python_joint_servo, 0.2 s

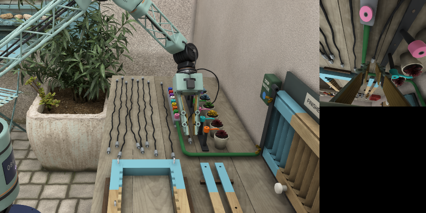R joints -13 48 86 -44 62 -54, 908 -7 55, 4 -62 -79, 100 7 0, 23. Torso joints 38. Base. Camera 659 -1164 756, 9 89 -45, 100 -7 5
arm.servo_j([-0.229, 0.843, 1.493, -0.768, 1.076, -0.941])
arm.gripper.move(0.023)
torso.move(0.038)
base.move(0.000, 0.000, 0.000)

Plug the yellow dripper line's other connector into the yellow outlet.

arm.servo_j([-0.212, 0.821, 1.534, -0.744, 0.985, -1.014])
